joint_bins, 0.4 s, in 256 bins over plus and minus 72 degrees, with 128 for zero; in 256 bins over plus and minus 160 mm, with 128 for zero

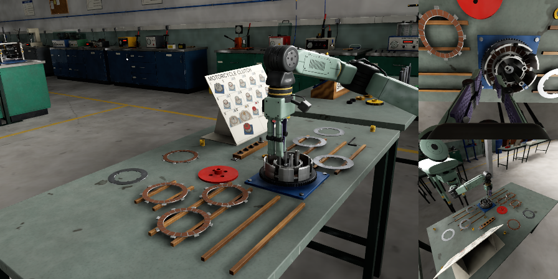R joints 29 105 -76 93 107 -103 78, 703 179 125, 0 1 -100, -15 -99 -1, 27. Torso joints 609. Base. Camera 402 1093 468, 47 -82 -31, -87 -49 -4

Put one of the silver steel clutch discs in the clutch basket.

137 127 132 137 130 126 128 68 128 128 128 128
